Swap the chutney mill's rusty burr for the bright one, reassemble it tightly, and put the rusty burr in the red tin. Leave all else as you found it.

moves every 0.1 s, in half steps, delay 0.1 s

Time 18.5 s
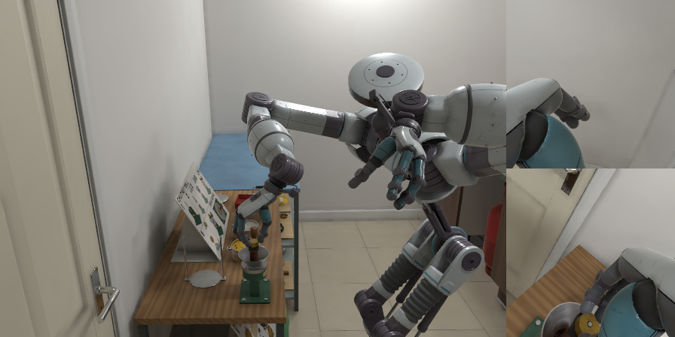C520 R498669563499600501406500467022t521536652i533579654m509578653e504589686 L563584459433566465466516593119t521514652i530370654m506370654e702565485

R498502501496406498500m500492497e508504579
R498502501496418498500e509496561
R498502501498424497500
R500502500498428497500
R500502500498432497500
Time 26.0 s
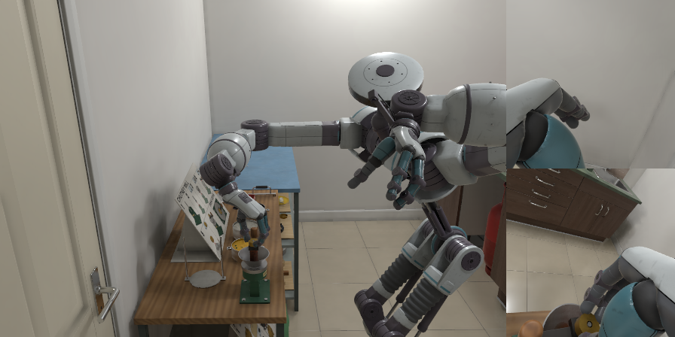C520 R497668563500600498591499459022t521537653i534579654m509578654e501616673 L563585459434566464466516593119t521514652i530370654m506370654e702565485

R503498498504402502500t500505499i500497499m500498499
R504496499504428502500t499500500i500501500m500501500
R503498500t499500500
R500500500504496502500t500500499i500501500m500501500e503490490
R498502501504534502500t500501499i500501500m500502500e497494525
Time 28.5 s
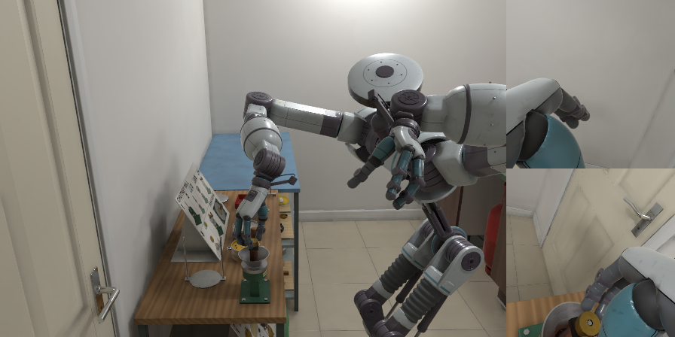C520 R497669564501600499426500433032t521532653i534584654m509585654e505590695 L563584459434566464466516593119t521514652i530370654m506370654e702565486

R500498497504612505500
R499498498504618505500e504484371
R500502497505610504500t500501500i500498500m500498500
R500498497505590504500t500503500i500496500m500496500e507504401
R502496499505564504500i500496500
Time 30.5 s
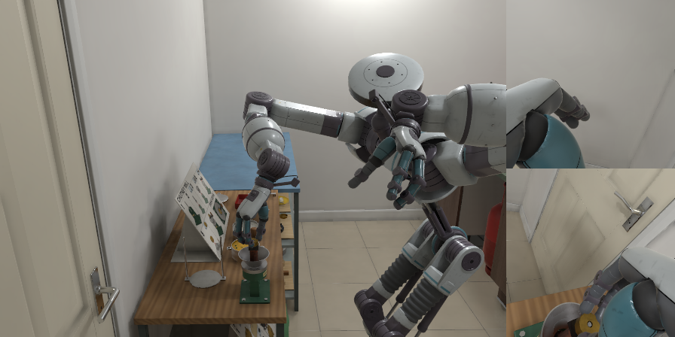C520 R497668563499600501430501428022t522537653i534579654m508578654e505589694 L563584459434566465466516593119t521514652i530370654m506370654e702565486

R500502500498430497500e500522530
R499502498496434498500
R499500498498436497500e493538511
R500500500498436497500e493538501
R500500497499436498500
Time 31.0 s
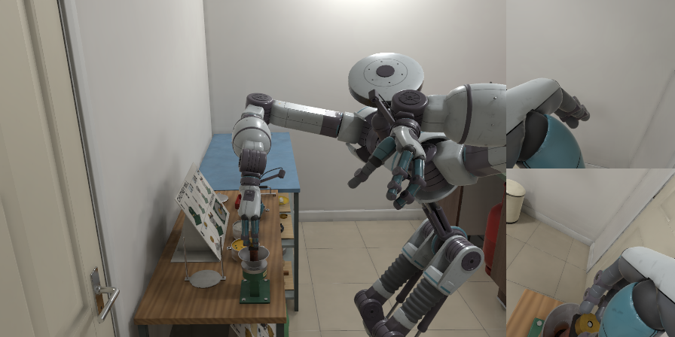C520 R497668564499600500484500401022t522537653i534579654m508579654e505594701 L563584459434566464466516593119t521514652i530370654m506370654e702565485

R500500497499434498500
R502500499500432497500e487570470
R502500499500422497500
R502500496502410499500e488558429
R500500497502398499500t500521494
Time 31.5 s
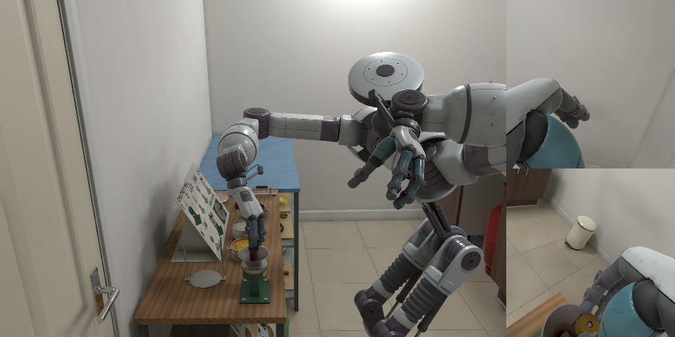C520 R497668563500600499549499413022t522537653i534578654m508578654e502612692 L563584459434566464466516593119t521514652i530370654m506370654e702564485

R502500496502388499500e493532384
R502498496502382499500
R502498496503380500500t501520494i498490497m500492497e507500368
R503498498503394500500t500510498i499495499m500496499
R503498498504416502500t500500499i500501500m499500500e511484410
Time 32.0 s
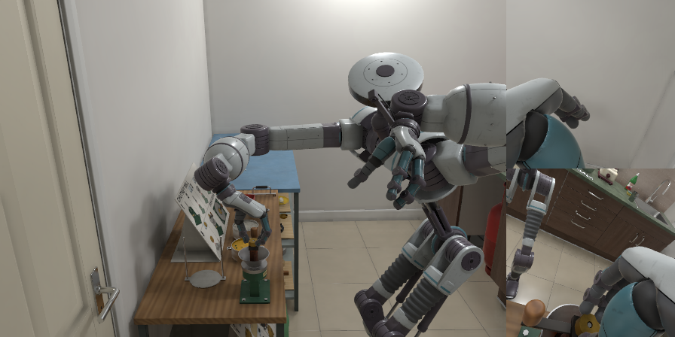C520 R497668563501600498600499491022t521536653i534578654m508578654e501617664 L563585459434566464466516593119t521514652i530370654m506370654e702564485

R502498499504450502500t499500500m500501500
R502498499504482502500t499500500i500501500
R500500500504520502500t499500500i500501500m500502500
R500502500502552503500i500502500m500502500e494502548
R500502503502584503500t499498499i500504500m500504500
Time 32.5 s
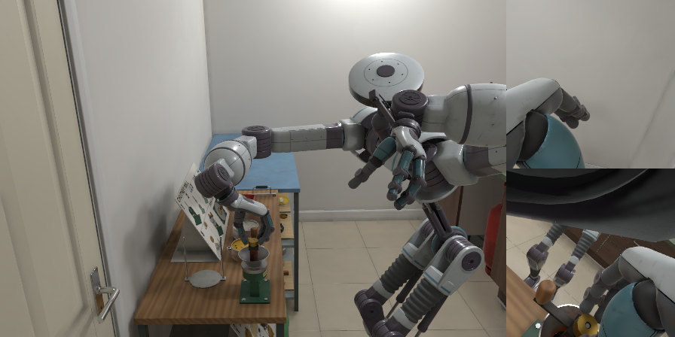C520 R497668563501600500599499516027t522533653i534580655m508580654e502616658 L563585459434566464466516593119t521514652i530370654m506370654e702564485

R498500504501604502500i500503500m500503500e491498613
R499500506500616500500i500501500
R498498504497618500500t501500500e499478627
R500500503497610500500i500501500m500501500
R500498503496598501500m501501500e510454598
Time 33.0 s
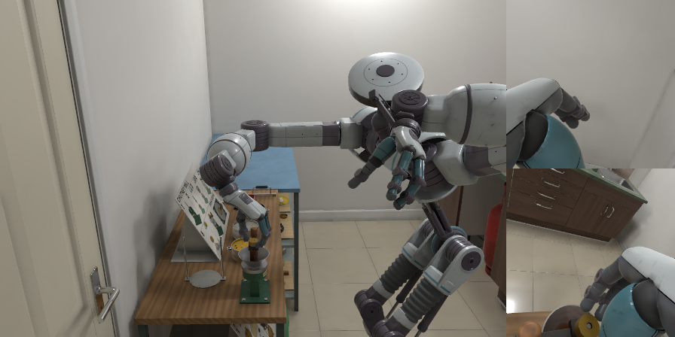C520 R497668563500600502570501428032t521531652i534583655m508583654e501612688 L563585459434566465466516593119t521514652i530370654m506370654e702565485

R501498502496590501500i499501500
R501498502497582502500e515428559
R501500502498572501500
R500498503498564501500e517416522
R498500501498562501500m500501500
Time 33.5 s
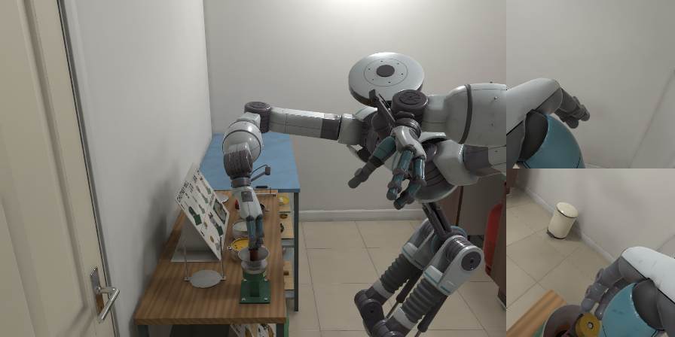C520 R497668563501600501506501400033t521531653i533585655m509584654e505595700 L563584459434566465466516593119t521514652i530370654m506370654e702565485

R498500501497562502500e516430501
R501500502500562503500e506474498
R503500500500562503500e496518501
R500500500500564503500e488548494
R497500500500572503500
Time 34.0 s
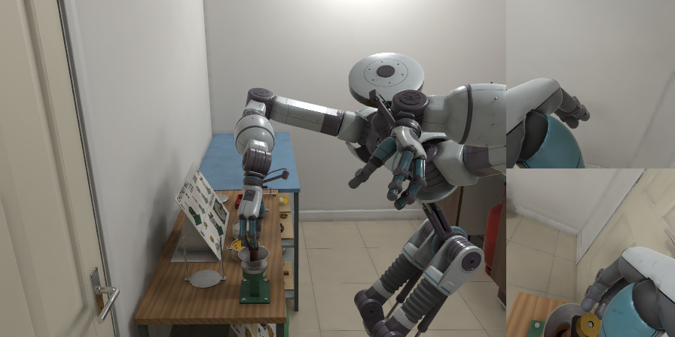C520 R498668563501600500459501409034t521531653i533585655m509585654e506589699 L563585459434566465466516593119t521514652i530370654m506370654e702565486

R497498500501580504500
R502500499502588503500
R502498496502600503500e495480408
R500498497502610503500
R500498497504616505500e502482369
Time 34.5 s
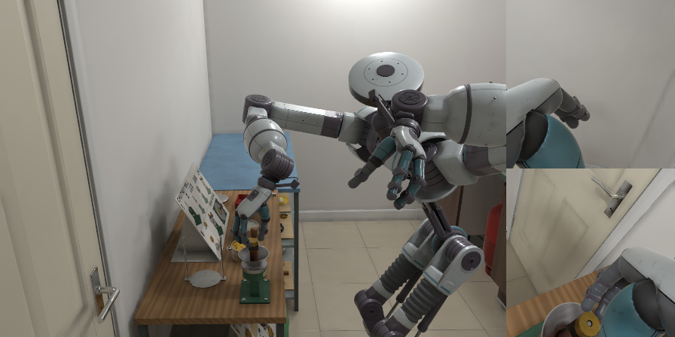C520 R497668564502600499409501458034t521531653i533585655m509585654e504592688 L563584459434566464466516593119t521514652i530370654m506370654e702564485

R499498498505614504500i500498500m500499500
R500498497505596504500t500504500i500495500m500496500e506504394
R500500497505570504500e510492421
R500498500504538505500t500503501i500495500m500496500
Rt500503501i501500500m500496500
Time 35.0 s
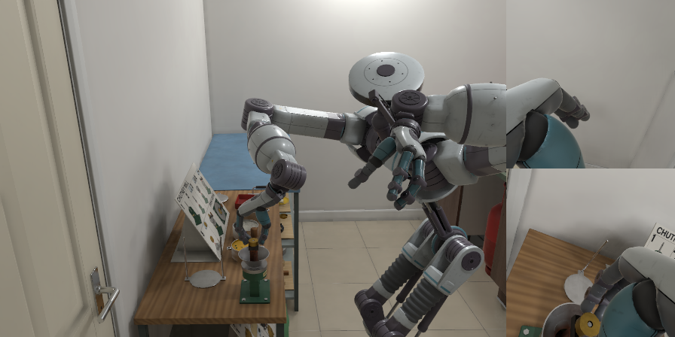C520 R497668563501600499410501544027t521534653i534581655m509582654e505590661 L563585459434566464466516593119t521514652i530370654m506370654e702564485

Rt501504499i500498499m500498499
Rt501513496i499493498m500495498
Rt501515495i498492497m499494497
R498500501502478499500t501514496i498492498e501486517
R498500501500444497500t501515496i499491498m500493498
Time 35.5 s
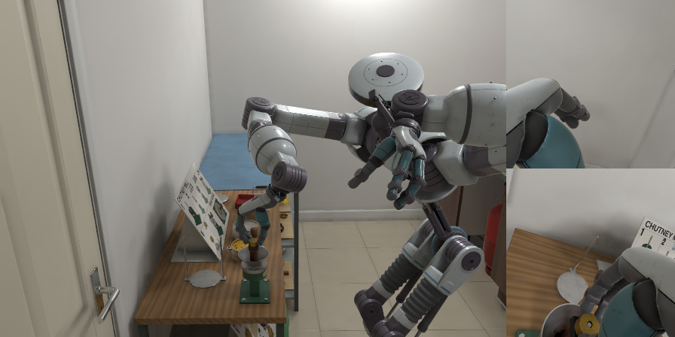C520 R498668563500600500411500546023t521536653i534579654m509580654e505590660 L563585459434566464466516593119t521514652i530370654m506370654e702564485

R498498501499412498500i499491498e495486585
R498500504497394500500t502517496i499490498m500493498
R500500503496386498500t502519494i498490497m500492497e497506621
R498500501498386497500t502522494i498489497m499491497
R498500501498394497500e503518609
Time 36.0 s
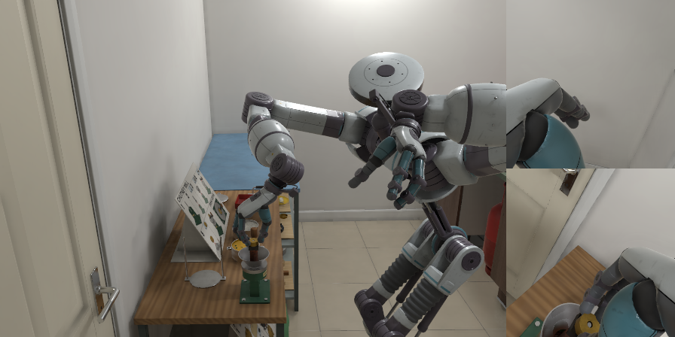C520 R497668563500600501403500476022t522536653i534579655m509579654e504588680 L563584459433566465466516593119t521514652i530370654m506370654e702565485

R498500501496406498500e508504582
R500500500496416498500t501521493i498488496m500492497e509496561
R500500500498424497500
R500502500498430497500t500520494i498489497
R500500500498432497500e498528524
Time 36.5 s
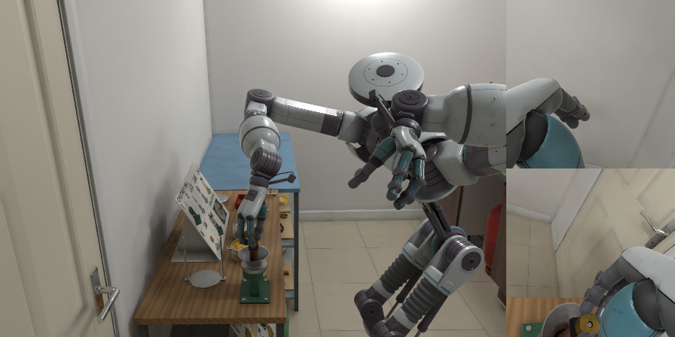C520 R497668563499600501449501414022t522537653i533579655m508578654e506589698 L563585459434566465466516593119t521514652i530370654m506370654e702565485

R500500500498434497500
R500500500498436497500e492542503
R500500500498436497500e491548495
R502500499500434497500
R502500499502434499500
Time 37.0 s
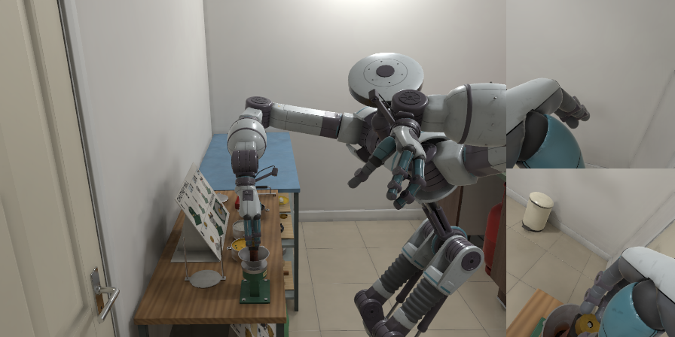C520 R497668563499600500504500400022t522536653i533579655m508578654e505597701 L563584459434566464466516593119t521514652i530370654m506370654e702564485

R502500499502424499500e486570453
R502500499500412500500t500519494m500493497
R500500497502400499500e490550412
R500500497502392499500
R500498497503384500500e498516373
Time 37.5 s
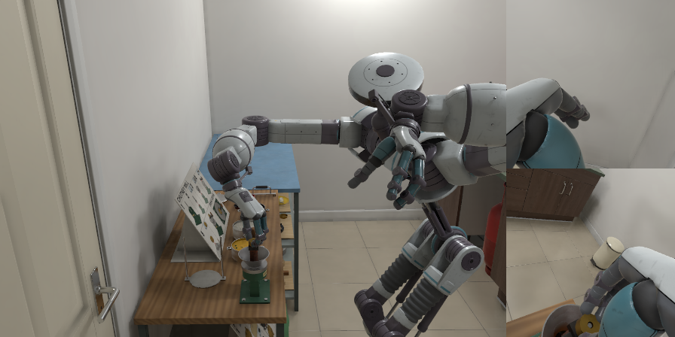C520 R497668563500600499574499432022t521536653i533578655m508579654e501616683 L563584459434566464466516593119t521514652i530370654m506370654e702564485

R502498496503380500500e504502365
R502498496504388502500t501511497i499494498m500496498
R503498498504410502500t500501500i500499500m500499500e511488403
R502498499504442502500t499500500i500501500m500501500
R502498499504476502500t499500500
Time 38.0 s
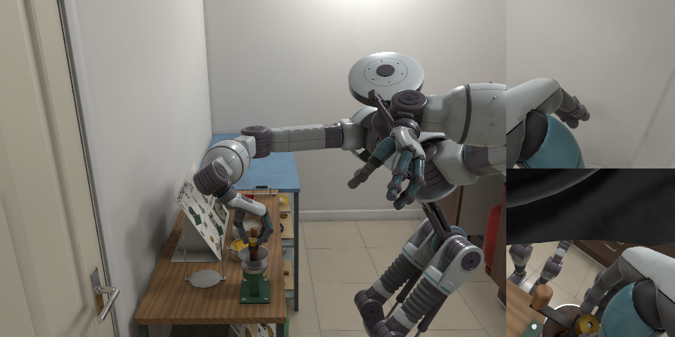C520 R497668563501600498599499515024t522534653i533579655m508579654e502616659 L563585459434566464466516593119t521514652i530370654m506370654e702564485

R500500500504512502500i500501500m500502500
R501502502502548503500t499500499i500501500m500502500e493500541
R500502503502578503500t499498499i500504500m500504500
R498500504501600502500e491498606
R498502504500614500500t500498500
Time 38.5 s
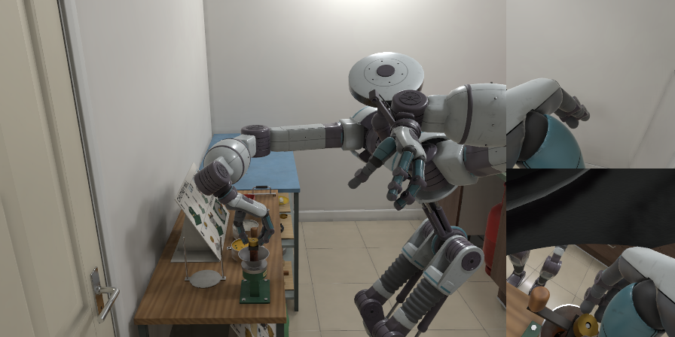C520 R497668563500600500600500493029t521532653i533581655m508581654e501616665 L563585459434566465466516593119t521514652i530370654m506370654e702564485

R498498504498618501500e499482630
R501500504497612500500t500501500i500501499e506466622
R501498502496600501500i500501500m500501501
R501498502496592501500t501501501i500501500
R501500502497582500500e514438560
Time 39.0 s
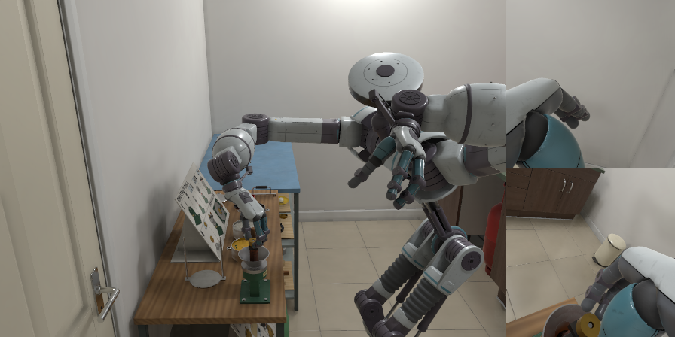C520 R497668563500600501546501411033t521531653i533585655m508584654e503607695 L563584459433566465466516593119t521514652i530370654m506370654e702564485

R500500503497574500500
R500500503498566501500m501500500
R500498500498564504500e517414509
R500498500500562503500
R501498502500562503500e509460498
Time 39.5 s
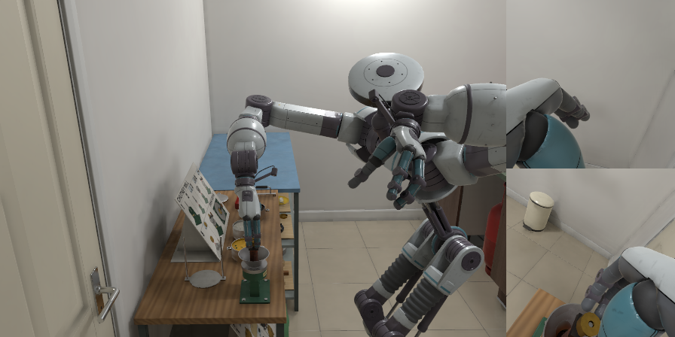C520 R497668564501600501492501400033t521531654i533585655m509585655e505592700 L563584459434566464466516593119t521514652i530370654m506370654e702564485

R501502502500562503500e498510497
R500502500500562503500
R497498500500568503500
R500500500500576503500
R500498497501584504500e497480437
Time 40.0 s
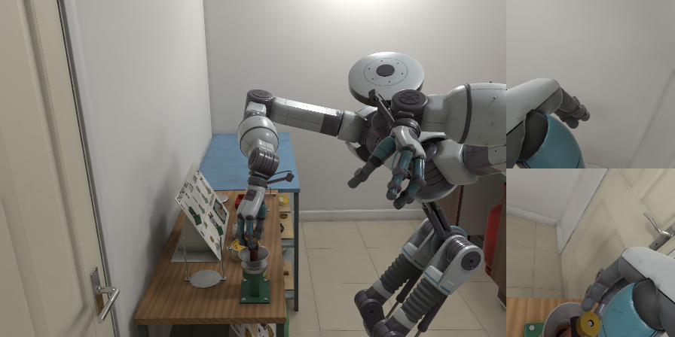C520 R497668564501600500436501423033t521531654i533585655m509585655e506588696 L563584459434566464466516593119t521514652i530370654m506370654e702564485

R500498497502594503500e498472413
R500498497502606503500
R500498497504614505500e502484375
R500500497505618504500t500502500i500499500m500498500e505492370
R500498497505602504500t500506500i500495500m500495500
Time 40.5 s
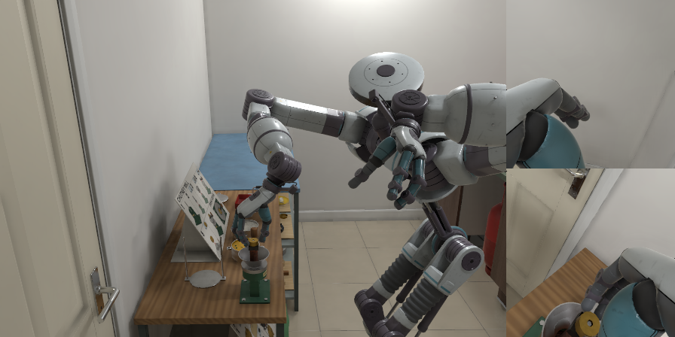C520 R498668564502600498401501490033t521531654i533585655m509585655e505585678 L563584459434566464466516593119t521514652i530370654m506370654e702564485

R502498499505578504500m500494500e508504415
R500496500505546504500t500505500i500494500
R498496501502520503500t501507498i500497499m499496498
Rt502516495i499494497m499493496
Rt502519494i499492497m499492496
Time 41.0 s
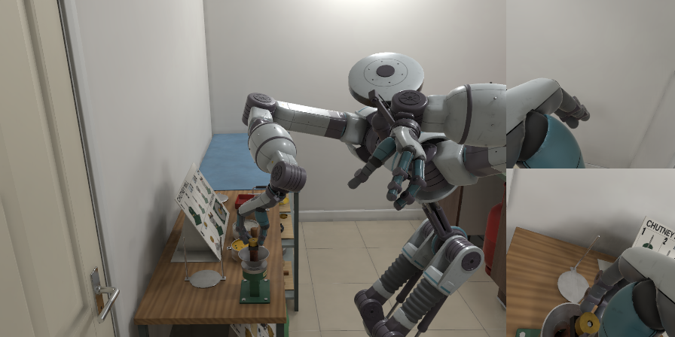C520 R498668563500600499411501546024t521536654i534580655m509580655e506586660 L563585459434566464466516593119t521514652i530370654m506370654e702564485

Rt502519494
R498496501500488500500t502522493i498490497m500491496
R498498501500456500500
R497498502500422500500e494486578
R497498502499396498500e495488605
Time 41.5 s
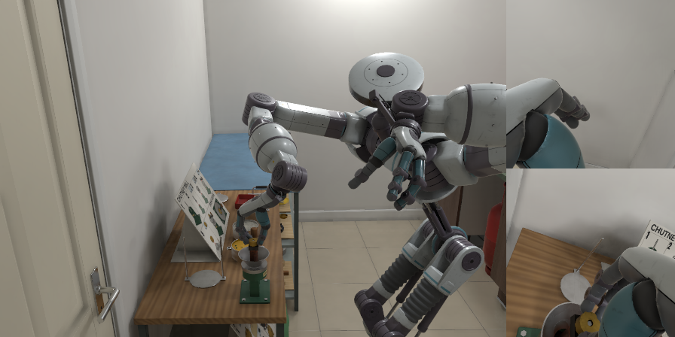C520 R498669563500600500406500535022t521537653i533580654m509579654e505586663 L563585459434566465466515593119t521514652i530370654m506370654e702564485

R497498502499386498500
R498498501497386500500e497516624
R498498501496390498500e502516614
R498498501496402498500e507506591
R500498500496414498500e508500569
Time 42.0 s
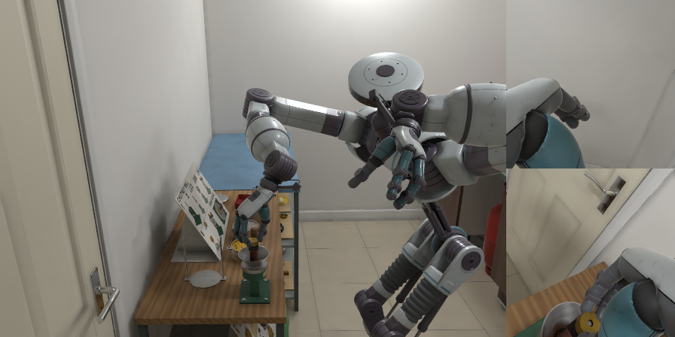C520 R497668564500600502415501447022t522537653i533580654m509579654e505586688 L563584459433566465466516593119t521514652i530370654m506370654e702565485

R500498500498422497500
R500498500498428497500e503512533
R500498500498434497500
R502498499496438498500
R502498499498438497500e493538508
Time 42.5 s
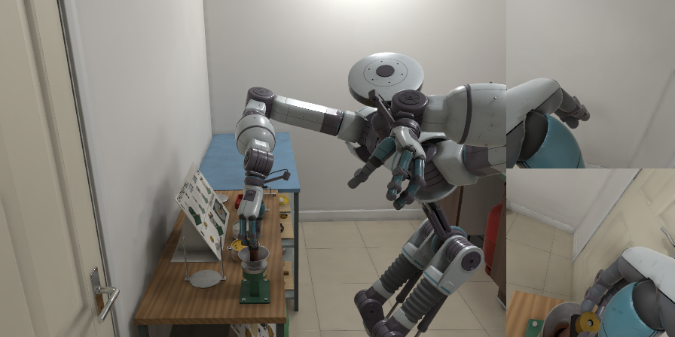C520 R497668564499600501472501404022t522538653i533581654m509579654e506590700 L563584459434566465466516593119t521514652i530370654m506370654e702564485

R502498499499436498500
R503498498499434498500e487562490
R503498498499434498500
R503496498500426497500
R503496498502416499500e485574441
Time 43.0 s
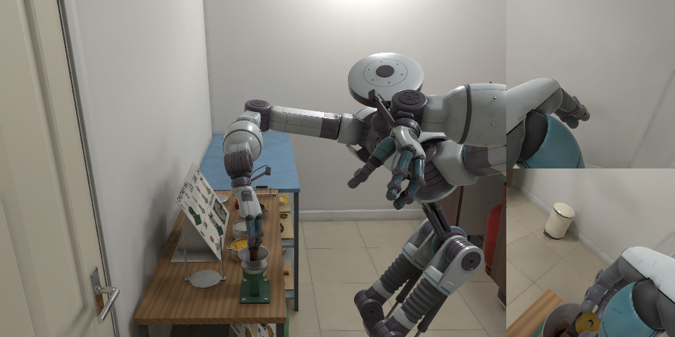C520 R497668564500600499527500404022t521538653i533580654m509579654e503605697 L563584459434566464466516593119t521514652i530370654m506370654e702564485

R503496498502406499500e487556421
R503496498500394500500e490540399
R503496498502384499500
R505496496503380500500e502512365
R506496498503384500500t501516495i499492498m500493498
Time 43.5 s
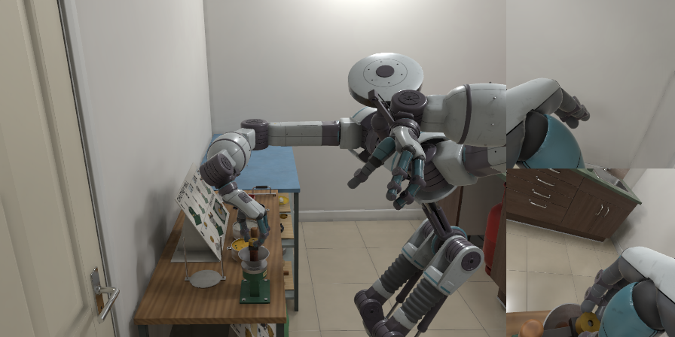C520 R496668563500600498591499460022t521537653i533580654m509579654e501616673 L563585459434566464466516593119t521514652i530370654m506370654e702564485

R504494499504402502500t500506499i500497500m500498500e511486393
R504496499506428501500t499500500i500501500m500501500
R503496500505462504500
R503498500504496502500t500500499i500501499m500502499
R500500503504534502500i500502500m500502500e496496528
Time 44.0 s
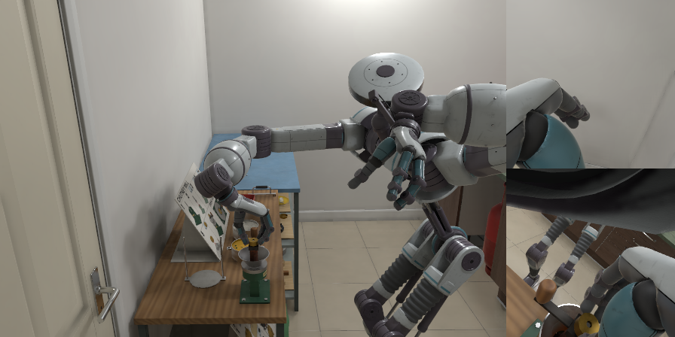C520 R497668563501600499598499521026t522534654i533581654m509580654e502615658 L563585459434566464466516593119t521514652i530370654m506370654e702564485

R500502503504566502500t500500499i500503500m500503500
R498500504501592502500i500502500e489498594
R501500504501610502500i499500500
R499498506498618501500i500499500e496486629
R501500504498616501500
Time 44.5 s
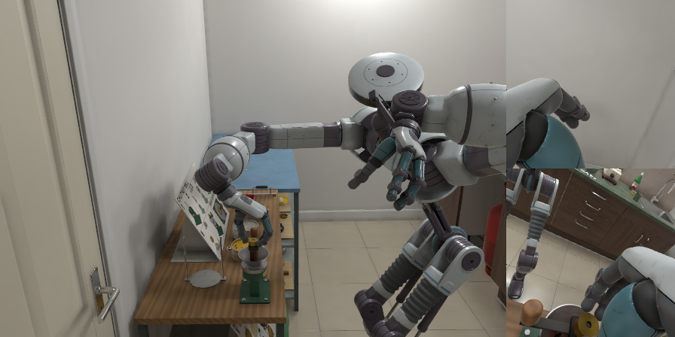C520 R497668563500600502589501454031t521532653i533583654m509583654e501614679 L563585459434566465466516593119t521514652i530370654m506370654e702565485

R500498503497606500500e509460609
R501500502497596500500t501500500
R500500503497586502500e515428569
R501502502497576502500
R501498502497568502500t500499500
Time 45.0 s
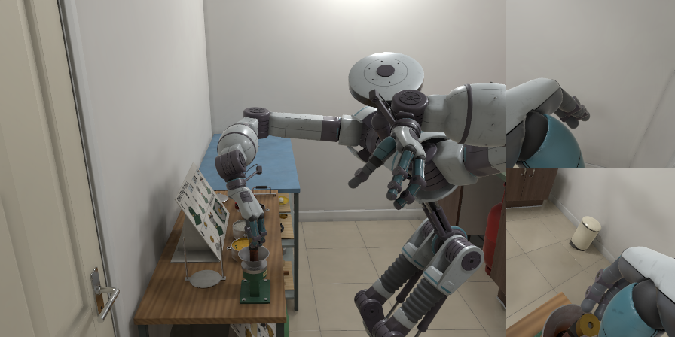C520 R497668563500600502531501405030t522533653i533583654m509583654e503604696 L563585459434566465466516593119t521514652i530370654m506370654e702564485

R500500503498564501500i500501500m500501500e518416514
R500498503498562501500
R501500502498560501500m500501501e515438496
R503500500500560503500i500501501e504484495
R500502500501560502500e492528496
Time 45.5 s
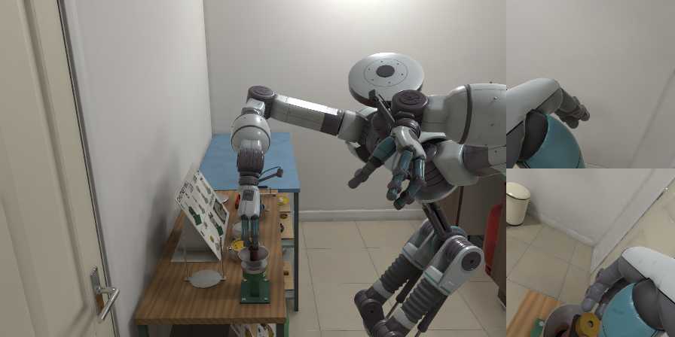C520 R497668563501600500476500403032t522532653i533584654m509584654e507585699 L563584459434566464466516593119t521514652i530370654m506370654e702564485

R497500500500564503500e488542491
R497500500500572503500
R500500500501580504500
R502496499502590503500
R503498498502602503500e495482402
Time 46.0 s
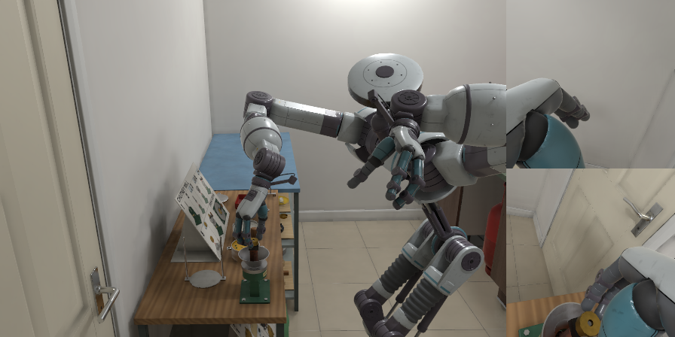C520 R497668564501600499421501438033t522532653i533585655m509584655e505589691 L563584459434566464466516593119t521514652i530370654m506370654e702565486

R500500497502612503500e499478382
R498500497504618505500
R499502498505612504500t500501501i500496500m500497500e506500374
R500498497505590504500t500504501i500494500m500495500
R500496500505562504500i500494500m500495500
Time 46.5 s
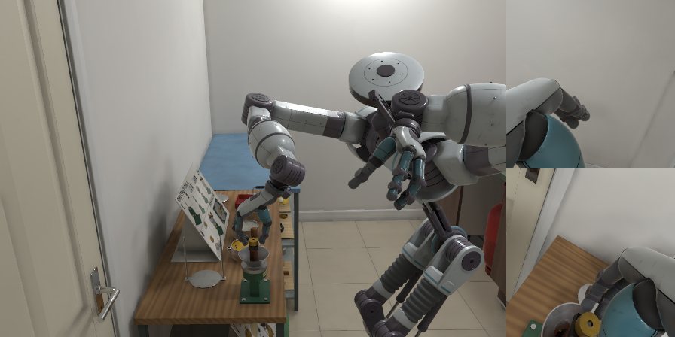C520 R497668563501600498404502527030t522532653i533582655m509583655e505588665 L563585459434566464466516593119t521514652i530370654m506370654e702564485

R501498502505532504500t500505500m500496500
Rt501507498i500496498m500497498
Rt501515495i499492497m499493496
Rt502519494i498490497m499492496
R498498501500498500500t502521493i498489496m499491496
